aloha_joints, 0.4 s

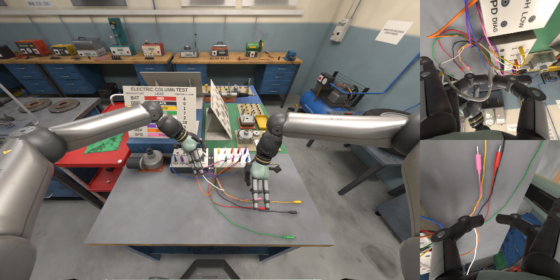R joints 97 42 -111 107 -70 21 -34, 428 -172 115, -30 20 -93, -95 -16 27, 18, tips 0 -19 129, 23 103 129, 0 17 131, -23 101 131. L joints 84 36 -89 93 -56 14 -45, 573 24 169, 1 -60 -80, 97 -18 15, 6, tips 0 14 128, 23 -97 134, 0 -10 131, -23 -104 128. Torso joints 860. Base. Head 0 44. Camera 138 0 690, 72 0 -70, 0 -100 0
[1.457, 0.636, -1.558, 1.618, -0.972, 0.245, -0.783, 0.05, 0.000, 0.014, 0.128, 0.023, -0.097, 0.134, 0.000, -0.010, 0.131, -0.023, -0.104, 0.128, 1.688, 0.741, -1.942, 1.870, -1.217, 0.361, -0.585, 0.14, 0.000, -0.019, 0.129, 0.023, 0.103, 0.129, 0.000, 0.017, 0.131, -0.023, 0.101, 0.131, 0.860, 0.000, 0.000, 0.000, -0.001, 0.768]

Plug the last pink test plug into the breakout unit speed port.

[1.539, 0.448, -1.595, 1.361, -1.137, 0.214, -0.589, 0.00, 0.000, -0.004, 0.116, 0.023, -0.100, 0.132, 0.000, 0.017, 0.110, -0.023, -0.104, 0.128, 1.683, 0.813, -2.005, 2.041, -1.245, 0.032, -0.443, 0.14, 0.000, -0.019, 0.129, 0.023, 0.102, 0.129, 0.000, 0.017, 0.131, -0.023, 0.103, 0.129, 0.860, 0.000, 0.000, 0.000, -0.003, 0.769]
